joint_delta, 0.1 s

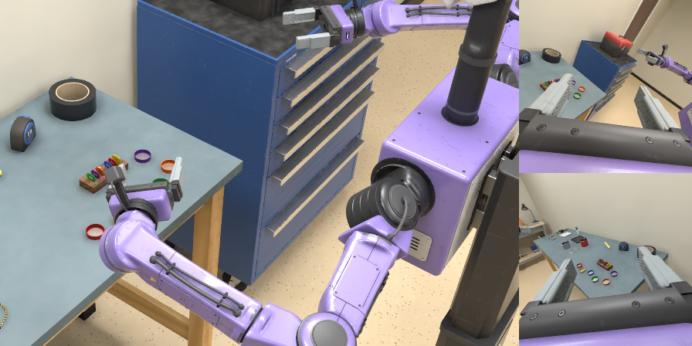R joints 152 86 31 133 -41 -6 138, 502 -162 322, 66 75 -7, 75 -66 0, 94. L joints 127 110 66 102 3 -81 146, 443 415 319, 49 -87 -8, -82 -50 28, 94. Torso joints 752. Camera -290 1329 1305, 38 -67 -64, -83 -55 9

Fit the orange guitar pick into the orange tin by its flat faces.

R494500506499507500494500 L477469489546392648488500
